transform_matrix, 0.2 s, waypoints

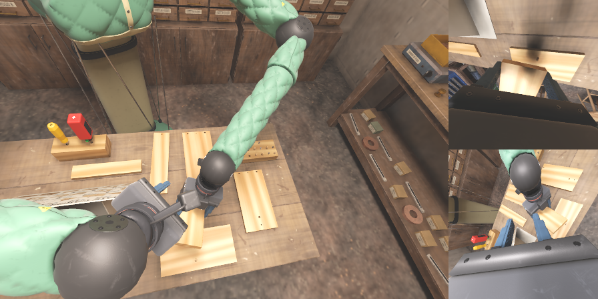R 804 -136 430, -36 53 -77, 93 20 -30, 40. L 791 -80 173, 6 -41 -91, 66 70 -27, 83. Base. Camera 950 -182 868, -35 39 -85, 58 80 13
right matrix: -0.001 0.933 -0.360 0.804 0.824 0.204 0.528 -0.136 0.566 -0.296 -0.769 0.430; gripper: 0.040
left matrix: -0.751 0.657 0.061 0.791 0.583 0.704 -0.406 -0.080 -0.309 -0.269 -0.912 0.173; gripper: 0.083
base: 0.000 0.000 0.000

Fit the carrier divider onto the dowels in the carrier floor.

right matrix: 0.296 0.888 -0.353 0.817 0.784 -0.015 0.620 -0.166 0.545 -0.461 -0.701 0.399
left matrix: -0.862 0.501 0.077 0.792 0.412 0.782 -0.468 -0.107 -0.295 -0.372 -0.880 0.189; gripper: 0.074
base: 0.000 0.000 -0.001
